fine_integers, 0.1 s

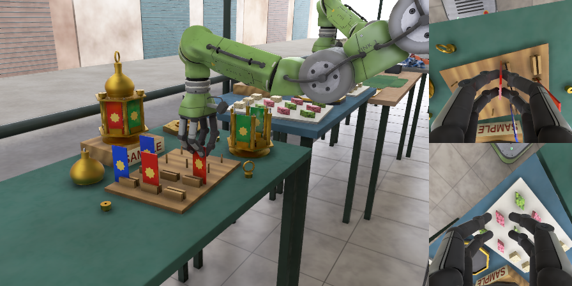R 392 -461 202, 0 0 -100, 61 79 0, 28, tips 19 -22 146, 18 22 146, -18 22 146, -18 -22 146. L 469 212 104, -1 -1 -100, 16 99 -1, 0, tips 19 7 146, 18 -7 146, -18 -7 146, -18 7 146. Base. Camera -38 878 422, 54 -77 -34, -82 -57 0
39157,-46055,20248,-10109,-29716,44,2841,1879,-2215,14636,1842,2226,14646,-1842,2215,14640,-1842,-2209,14639,46883,21249,10374,-2539,-31263,103,0,1860,671,14554,1842,-676,14598,-1842,-687,14591,-1842,660,14578,0,0,0

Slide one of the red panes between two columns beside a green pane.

39151,-46036,20260,-10108,-29716,44,2866,1805,-2265,14627,1842,2257,14648,-1842,2286,14643,-1842,-2188,14638,46955,21288,13247,-2543,-31269,92,0,1860,-1373,13372,1842,2323,12692,-1842,2294,12699,-1842,-2316,12686,2,10,-3
